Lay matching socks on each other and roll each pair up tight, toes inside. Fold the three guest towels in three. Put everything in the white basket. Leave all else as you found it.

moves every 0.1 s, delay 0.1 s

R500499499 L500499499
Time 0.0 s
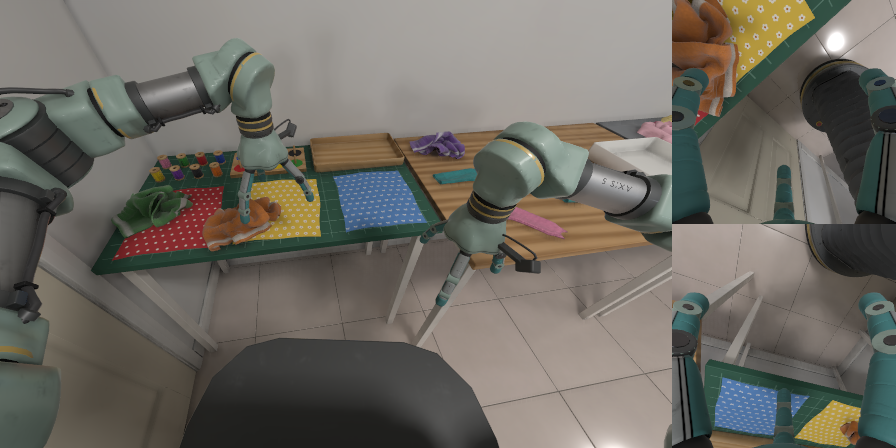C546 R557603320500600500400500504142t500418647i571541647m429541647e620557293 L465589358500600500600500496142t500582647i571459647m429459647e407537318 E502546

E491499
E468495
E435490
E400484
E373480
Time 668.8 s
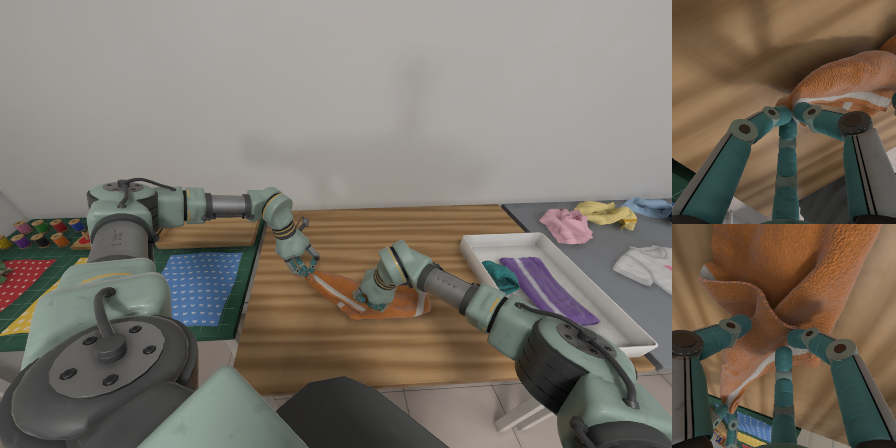C539 R522653355483595527461519410029t500457647i510506647m489506647e572583282 L476646375525597495596476514004t500519647i504502648m494501648e407564339 E537539

hold
hold
R501498499t500505500i495497500m505497500
R501498499501500501500
Rt500505500i495497500m505497500
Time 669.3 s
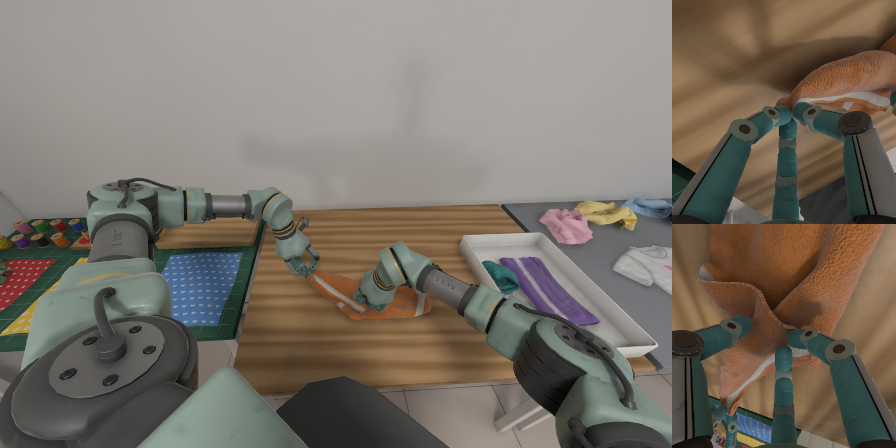C539 R522654355483595527461519410025t500459647i509505647m491505647e571583282 L476646375525597495596476514004t500519647i504502648m494501648e407564339 E537539

R501499499t500505499i494497499m506497499
R501499500t500505500i494497499m506497499
Rt500505500i493497499m507497499
R501498500t500504500
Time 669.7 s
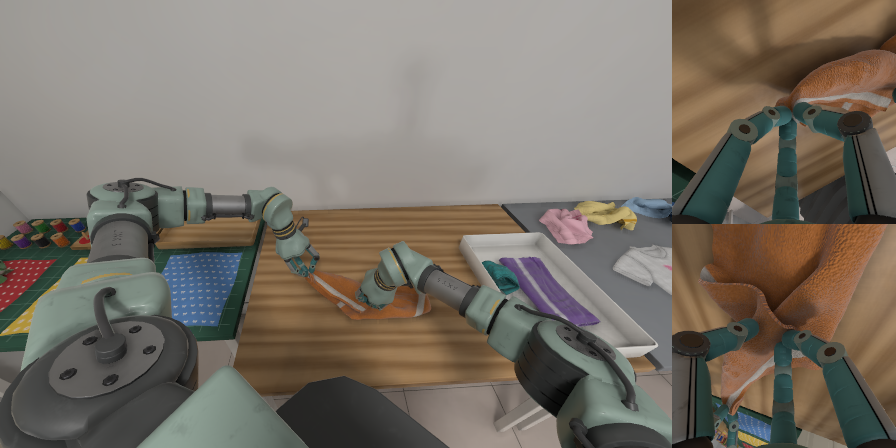C539 R522654356482594528460519410016t500465646i506503648m494502648e572583281 L476646375525597495596476514004t500519647i504502648m494501648e407564339 E537539

Rt500505500
R501498499t500505500
R501498500t500505500i494498497
Rt500505500
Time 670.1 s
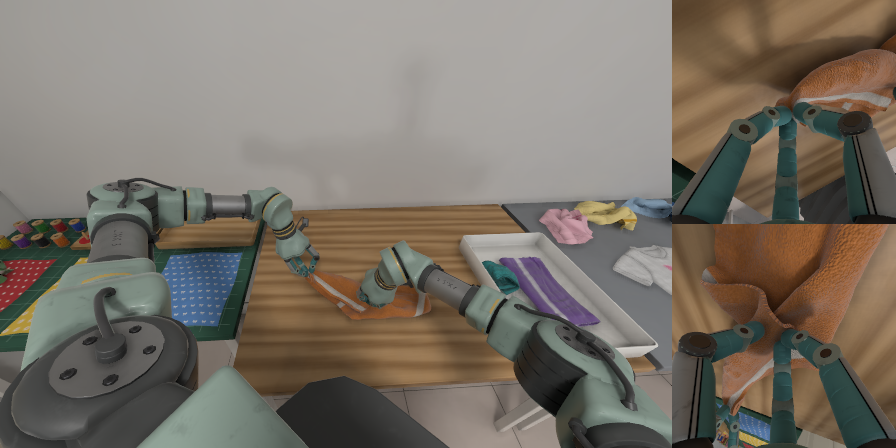C539 R523654356482594528460519410012t500471647i506502649m494501649e572583281 L476646375525597495596476514004t500519647i504502648m494501648e407564339 E537539

Rt500505500
Rt500505500
R501499500t500505500
Rt500505500
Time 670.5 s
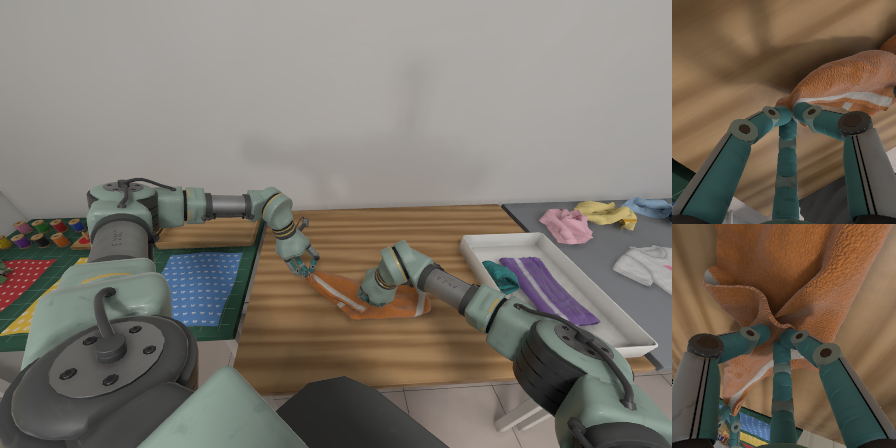C539 R523654356482594528460519410008t500477647i506501649m494501649e571583282 L476646375525597495596476514004t500519647i504502648m494501648e407564339 E537539

Rt500505500
R500498499t500505500
R500498500t500506500
Rt500506499
R501498500t500507499
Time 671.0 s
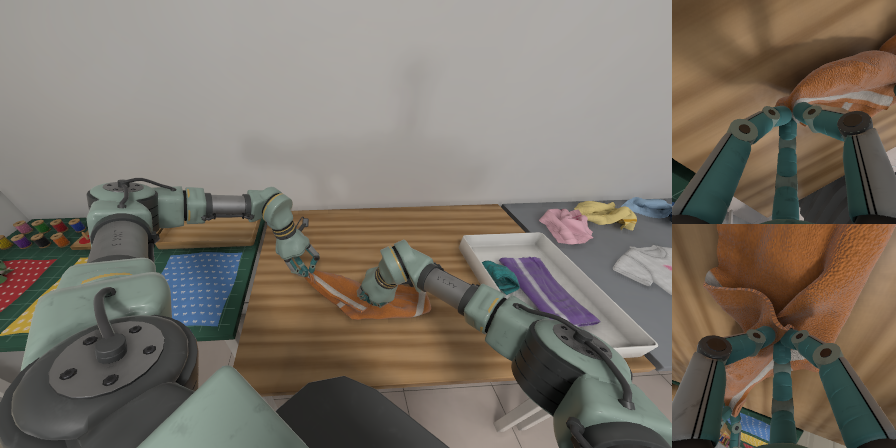C539 R523654357482594528460519410005t500482647i506501649m494501649e571583282 L476646375525597495596476514004t500519647i504502648m494501648e407564339 E537539

Rt500507499
Rt500505498i490495495m510496495
Rt500511494i482490488m518490488
Rt500518490i474485481m526486481
Rt500520489i473485478m527485478
Ri473485479m527486479
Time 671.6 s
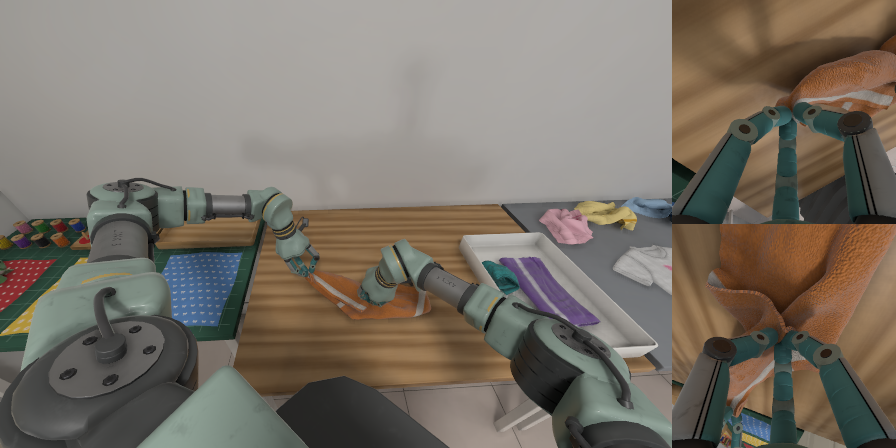C539 R523654357482594528460519410001t500485647i505502649m495501649e571583282 L476646375525597495596476514004t500519647i504502648m494501648e407564339 E537539

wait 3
R500497498 L500497498
R501495497 L501496498
R501492497 L502494498
R502490496 L502492498
R502487496 L503490498
R503486495 L503489498
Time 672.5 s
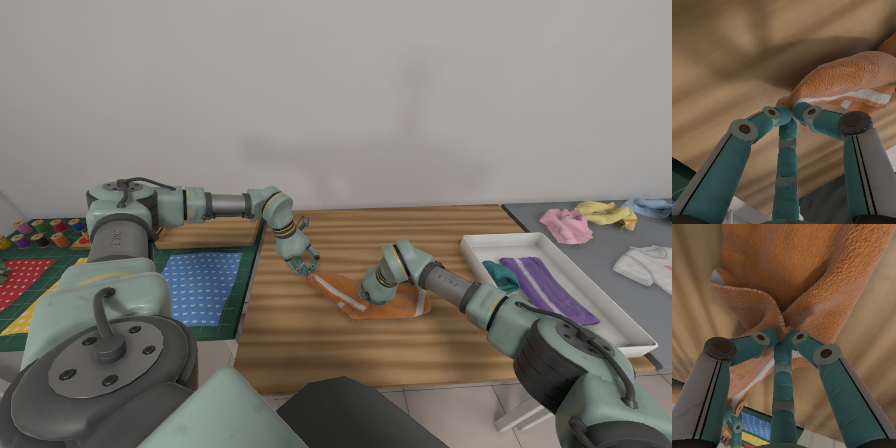C539 R523652357482594528461519410001t500485647i505502649m495501649e572582282 L476645375525597495596476514004t500519647i504502648m494501648e407564339 E537539

R503486495 L503489498
R503486495 L503489497
R502486495 L503489497
R502485495 L504488498
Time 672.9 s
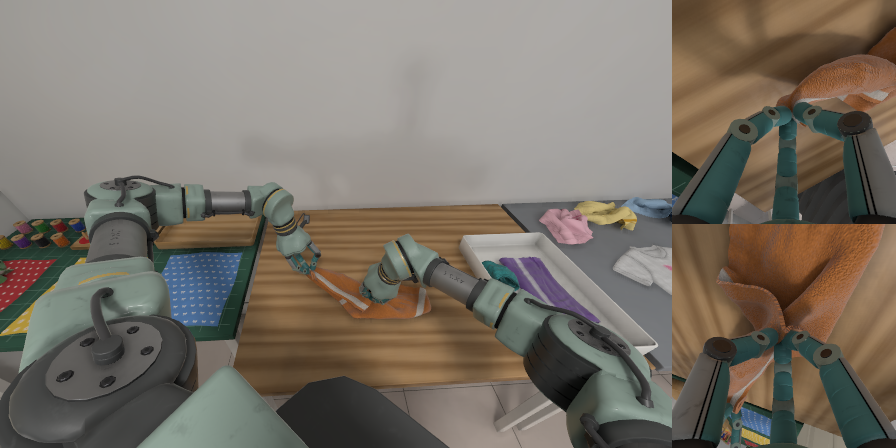C539 R524649356482594528460519410001t500485647i505502649m495501649e574580282 L477642374525597495596476514004t500519647i504502648m494501648e407563339 E537539

R502485495 L504488498
R502485495 L504488498
R503485495 L504489497
R503485495 L503489497
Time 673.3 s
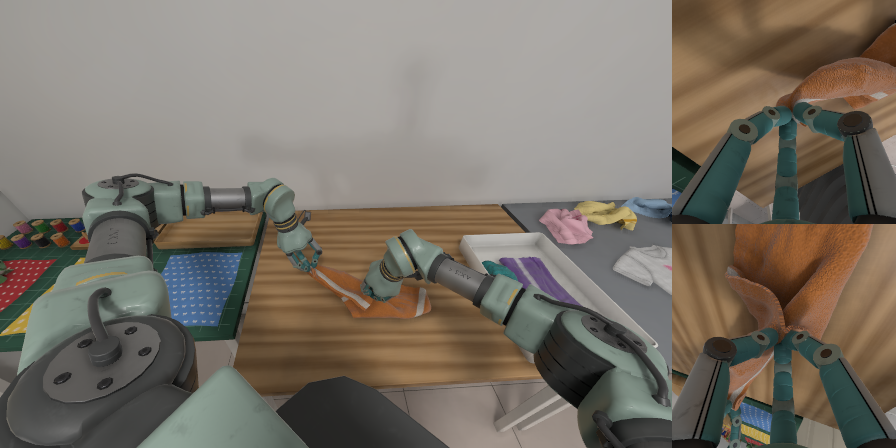C539 R525644355482594528460519410001t500485647i505502649m495501649e576578282 L478639374525597495596476514004t500519647i504502648m494501648e407563339 E537539

R503486496 L503489497
R502487496 L503490498
R501489496 L503491498
R501491497 L502493498
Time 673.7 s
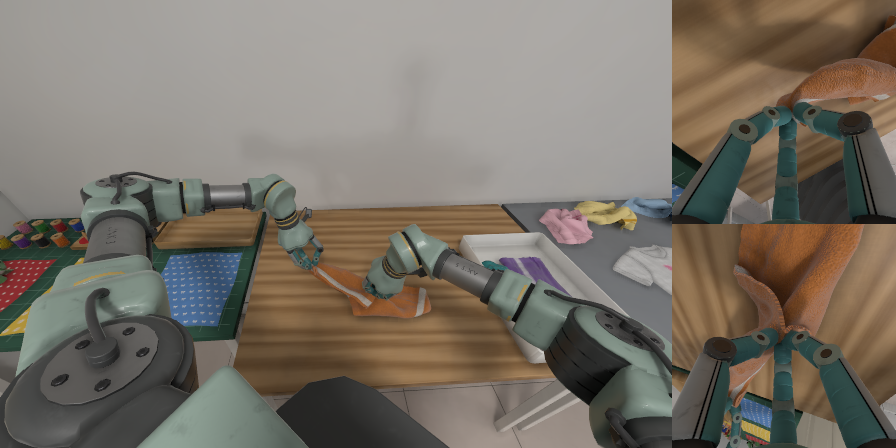C539 R525641354482594528460519410001t500485647i505502649m495501649e578575281 L479636374525597495596475514004t500519647i504502648m494501648e407562339 E537539

R501494497
hold
hold
hold
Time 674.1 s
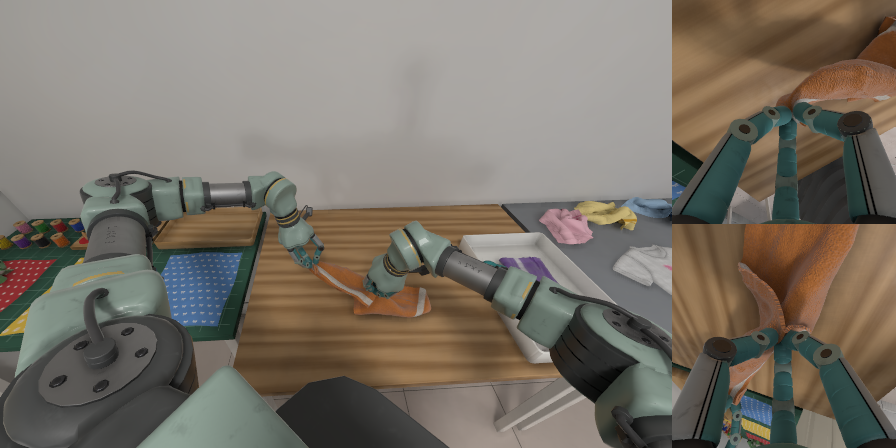C539 R526639354482594528460519410001t500485647i505502649m495501649e579574281 L480635374525597495596476514004t500519647i504502648m494501648e407562339 E537539

L500498499
R502497497 L502496499
R503494496499501500500 L505493499500501500500
R506490494499503500500 L509489498501503500500
R509486492498505500500 L513485498502505500500
R511482489498506501500 L516482498503506499500
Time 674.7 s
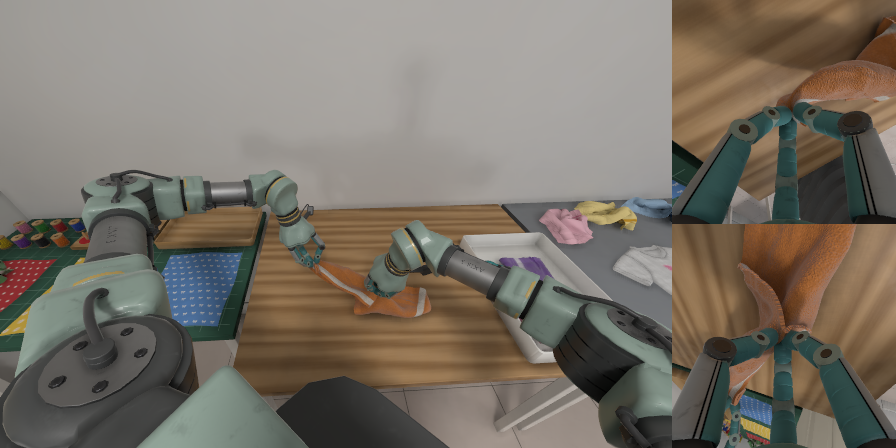C539 R526638353482594528460519410001t500485647i505502649m495501649e580573281 L481634374525597494596475513004t500519647i504502648m494501648e408561340 E537539

R513479488497507501500 L519479498503507499500
R514478487497507501500 L521477498503507499500e515494510
R515478487497507501500 L522476499503508500500e515492510
R515478487497507501500 L523476499503508500500
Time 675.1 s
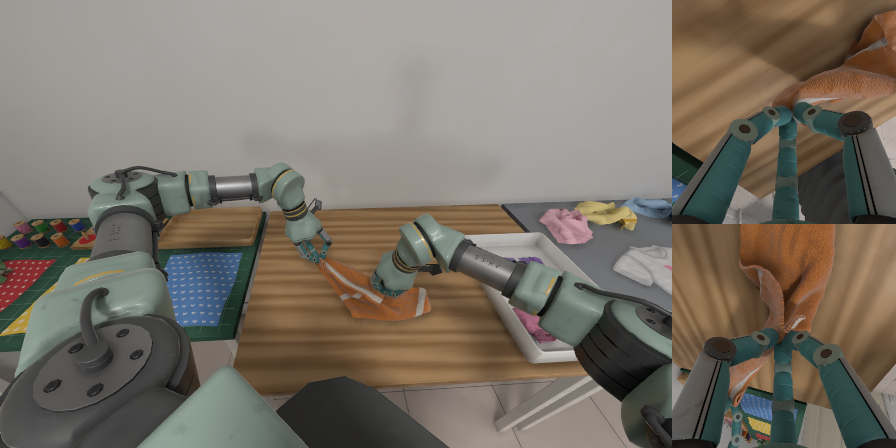C539 R530632350483595526453516413001t500485647i505502649m495501649e585569280 L486628374526596495596474506004t500519647i504502648m494501648e410560342 E537539

R515478487497508501500 L523477498504508500500
R515478487496508501500 L523477498504508500500
R515478487496508501500 L523477498504507499500
R515478487496508501500e511490495 L523477498503507499500
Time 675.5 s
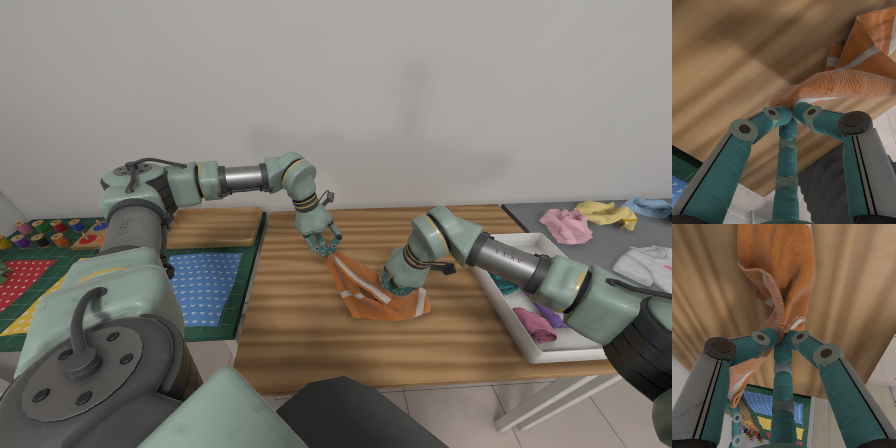C539 R535626347484596525446513417001t500485647i505502649m495501649e589565278 L493622374525597497597474497004t500519647i504502648m494501648e415558344 E537539

R515478487497508501500 L524477498503508499500
R515479488497508500500 L524478498503508500500
R514480488497508500500 L524478498504508500500
R514480488497508500500 L524478498504508500500
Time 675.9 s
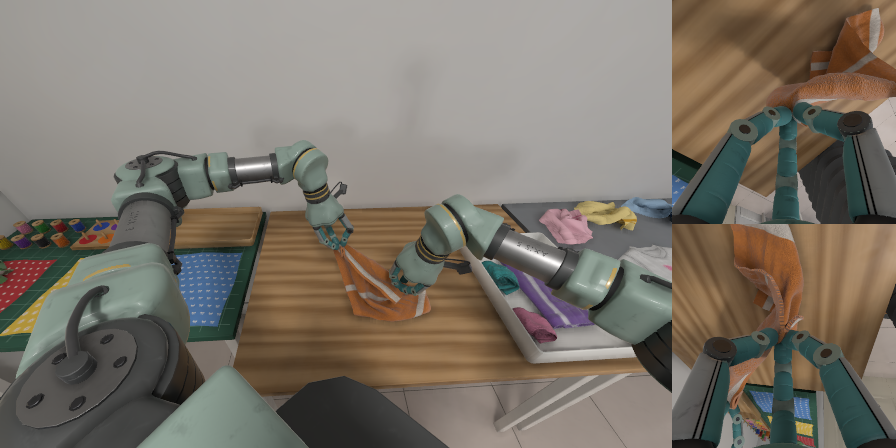C539 R539620343485596522439509421001t500485647i506502649m495502649e594562276 L500615374526597498596474488004t500519647i504502647m494502648e420556347 E537539

R514479488498508501500 L524478498504508500500
R514479488498508501500 L524478498504508500500
R515480488498508500500 L525479498504508500500
R514480488498508500500 L525479498504507500500
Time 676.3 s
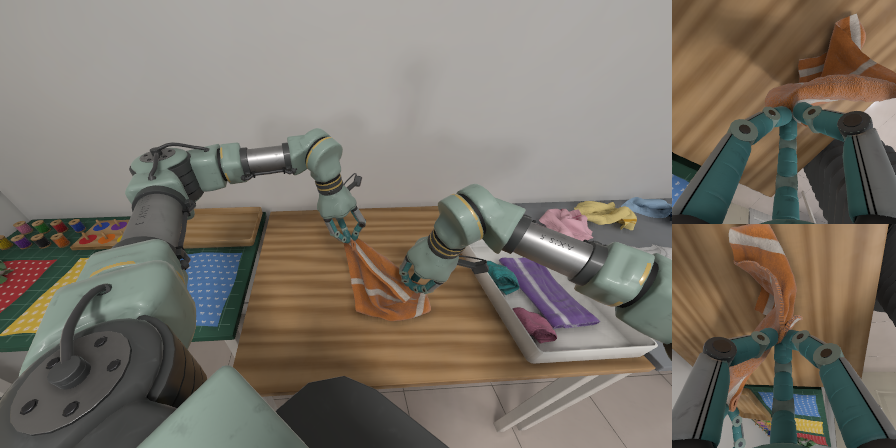C539 R544614340487597521433507426001t500485647i506502649m495502649e597558274 L507609374526597500594475479004t500519647i504502647m494502648e426554350 E537539

R514480488498508500500 L525479498504507500500
R513480489498508500500 L525479498504507500500
R514480489498508500500 L525479498505508499500
R514480489498508500500 L525479498505508499500
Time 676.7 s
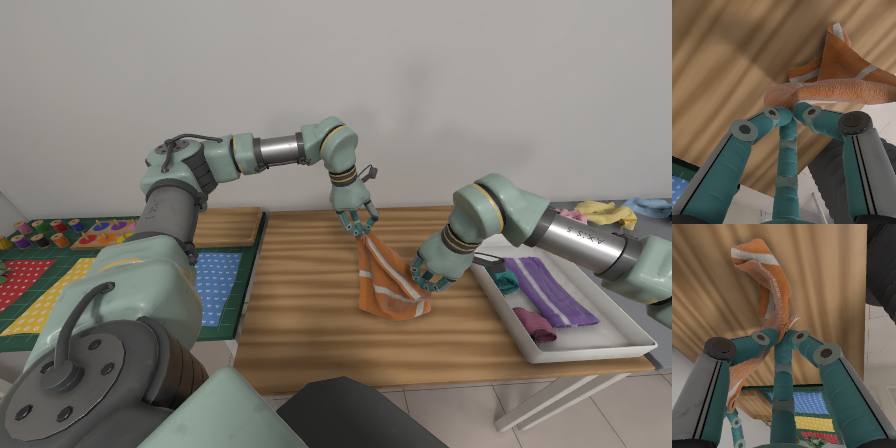C539 R548608337489597520427505432001t500485647i506502649m496502649e601554271 L515603374526597501593476471004t500519647i503502647m494502648e432551352 E537539

R514480489498508500500 L525480498505508500500
R514480489498509500500 L526480498504508500500
R514481489498509500500 L526480498504508500500
R511484490 L522483498503507500500
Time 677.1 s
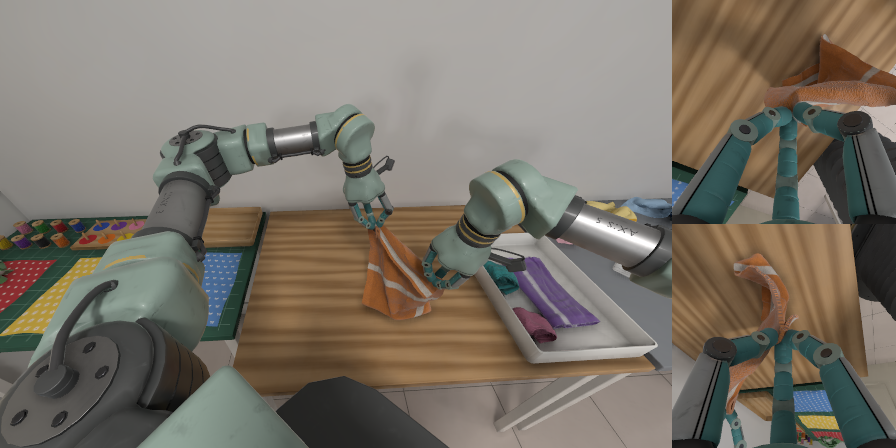C539 R552603334490598519421504439001t500485647i506502649m496502649e603549269 L523597374526596504589477462004t500519647i503502647m493502649e439547354 E537539

R507489493499504500500 L514488498
hold
R501497498
L500498498
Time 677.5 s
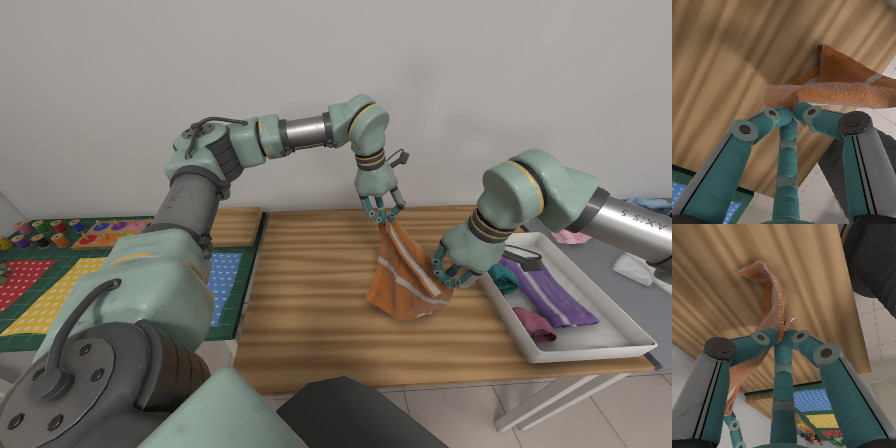C539 R555599332491598518417503444001t500485647i506502649m496502649e605547267 L528593374526596505587478456004t500519647i503502647m493502649e444545355 E537539

hold
hold
hold
hold
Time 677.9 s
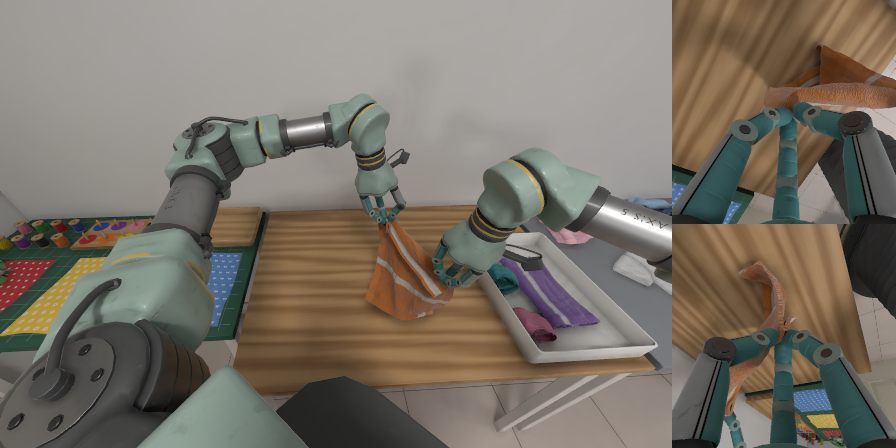C539 R555599332491598518417503444001t500485647i506502649m496502649e605547267 L528593373527596505587478456004t500519647i503502647m493502649e444545354 E537539

hold
hold
R504494496500503501500 L508493498502502500500
R508489494500506501500 L516488497504504500500
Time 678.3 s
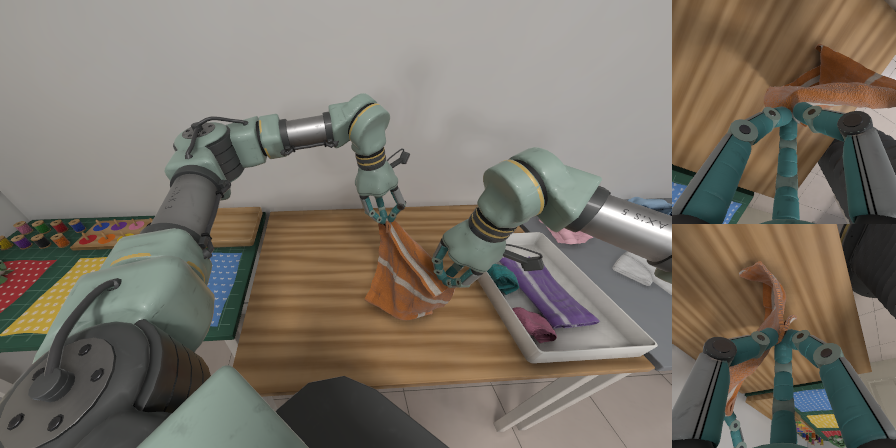C539 R555599332491598518417503444001t500485647i506502649m496502649e605547267 L528593373527596505587478456004t500519647i503502647m493502649e444545355 E537539

R512485491500508501500 L523483497505506500500
R514483490499509501500 L526482497505507500500
R514483490499509500500 L526482497504508500500
R513483491498508500500 L526482498504508500500
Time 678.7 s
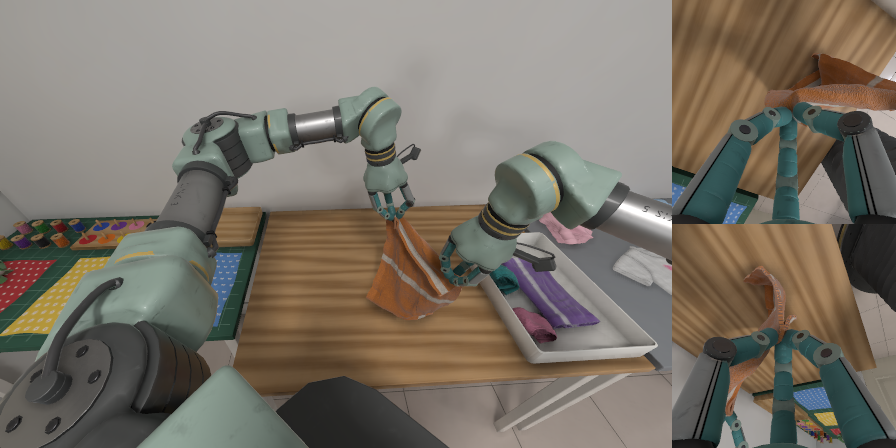C539 R558596330492598518414502450001t500485647i506502649m496502649e607545265 L534589373527596507585480451004t500519647i503502647m493502649e449542355 E537539

R513483492498508500500 L526482498504508500500
R514483493498508500500 L526482498504508500500
R515483493498508500500 L527483497504508500500
R515484493498508500500 L528482497504508500500
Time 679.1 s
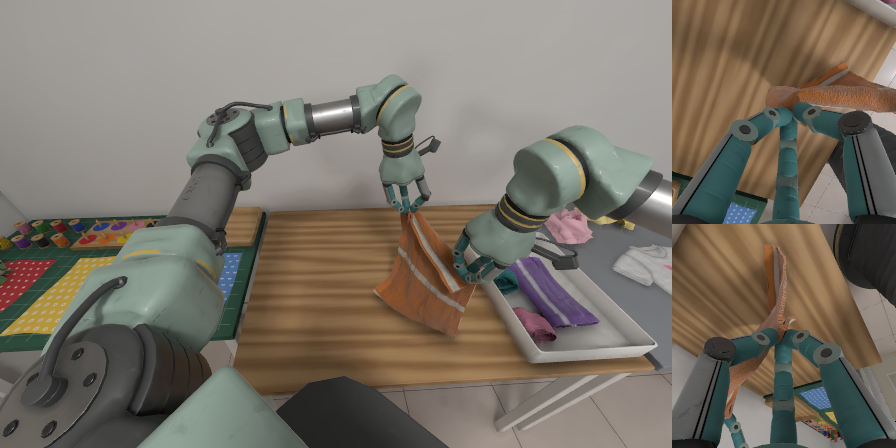C539 R562591328493598517410501457001t500485647i506502649m496502649e609541263 L542585373527596509580482443004t500519647i503502647m493502649e457539355 E537539

R515484493498508500500 L528483497504508501500
R515484493498509500500 L527483497504508501500
R515485493498509500500 L527484497504508501500
R515485493498509499500 L528484497504508501500
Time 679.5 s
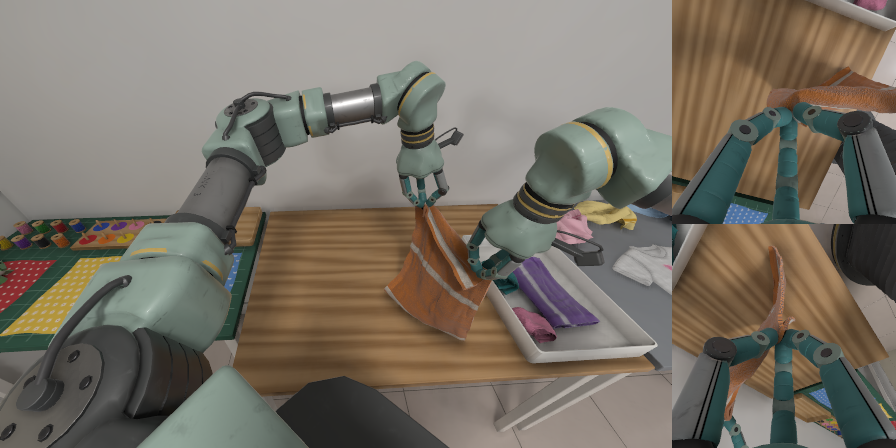C539 R566586326494599515406500465001t500485647i506502649m496502649e610538261 L550580373528596510575485435004t500519647i503502647m493502649e465535354 E537539

R514485494499508499500 L528484497504507501500
R514486494498508499500 L528484497504507501500
R515486494498508500500 L528484497504507501500
R515486494498508500500 L528485497504508501500
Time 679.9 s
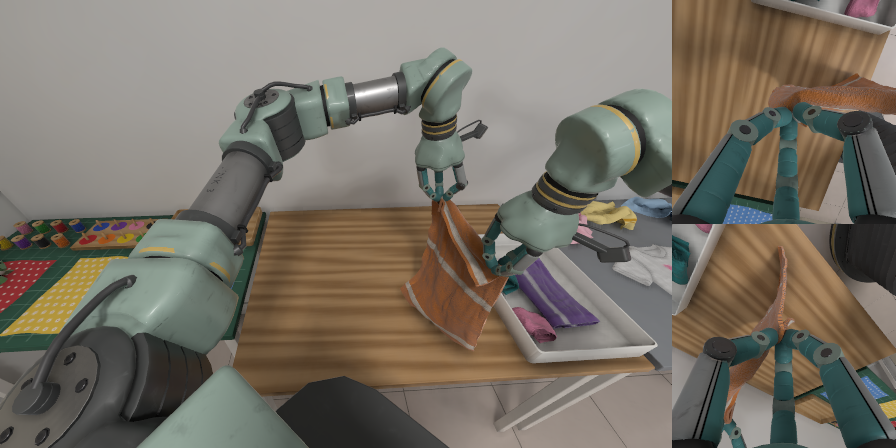C539 R571582325496599514403500474001t500485647i506502649m496502649e611535259 L559575372527596511570489429004t500519647i503502647m493502649e474531352 E537539

R516486494498508500500 L528485496504508501500
R515486494499508499500 L528485496504508500500
R515487495498508499500 L528485496504508500500
R514487495498509499500 L528486497504507500500
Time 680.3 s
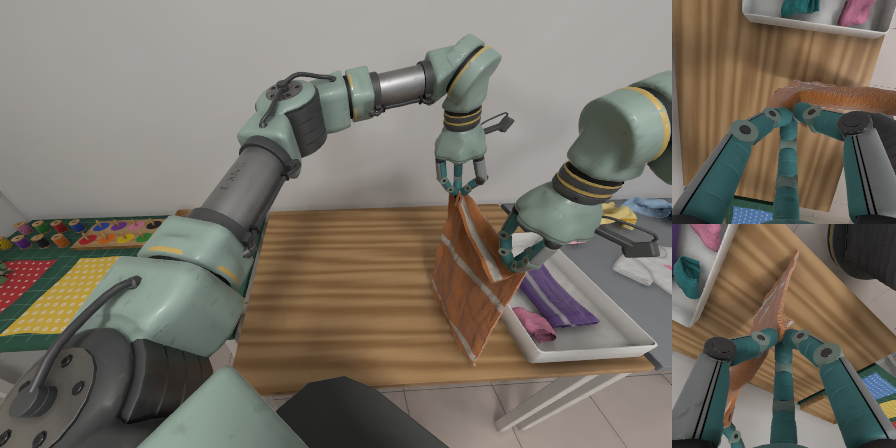C539 R576578324497599512402500482001t500485647i506502649m496502649e612532256 L567571372527595513563492423004t500519647i503502647m493502649e483528349 E537539

R514488496498508500500 L527487497504507501500
R513489496499508500500 L525489497503506501500
R511490497499506500500 L521490497503506501500
R509492497499505500500 L516492497
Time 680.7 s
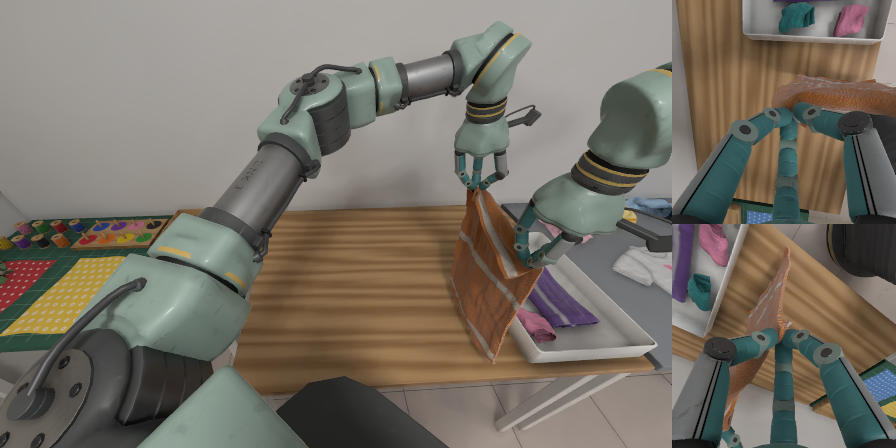C539 R580575323499599510400500491001t500485647i507502649m496502649e612529255 L576567372528595514557496418004t500519647i503502647m493502649e493526345 E537539

L509494498502503500500
L504496499i476511481
R500498499
hold
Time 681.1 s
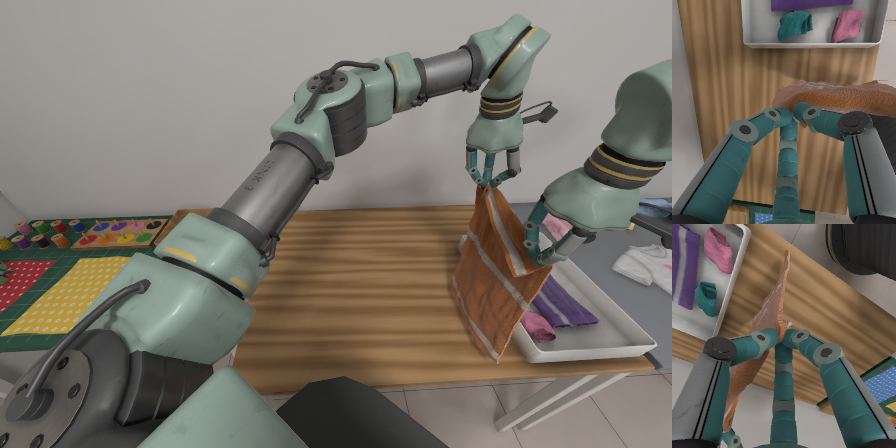C539 R582573322499600509400500495001t500485647i507502649m496502649e612527254 L580566371528595515554497416004t500519646i503502647m493502649e497524342 E537539

hold
hold
hold
hold
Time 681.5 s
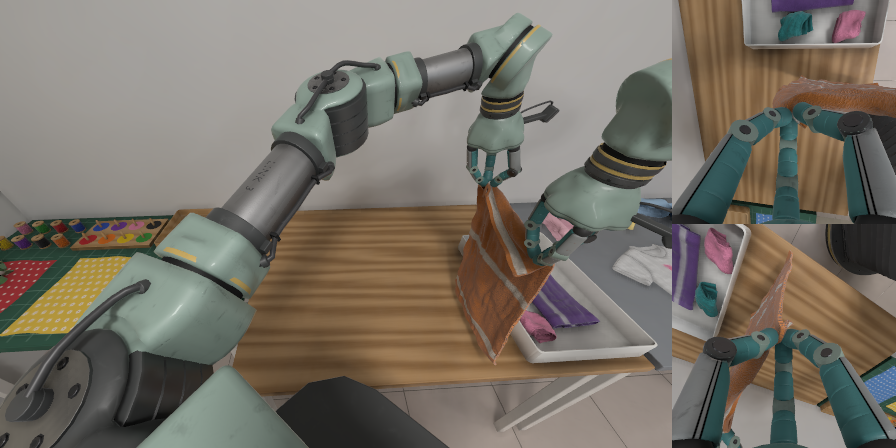C539 R583573322499600509400500495001t500485647i507502649m496502649e612527254 L580565371528595515554498416004t500519646i503502647m493502649e498524342 E537539

R498499499 L498499498
L497499499
hold
hold
